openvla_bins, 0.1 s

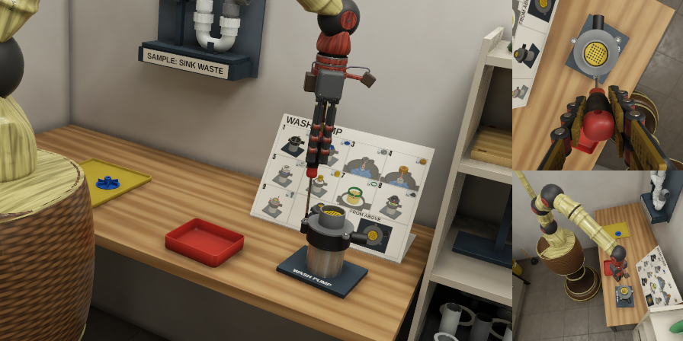R 129 -42 1185, -12 93 36, -2 36 -93, 30. Base. Camera 666, 11 -93 -36

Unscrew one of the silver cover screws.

129 125 127 128 128 128 41 128 128 128
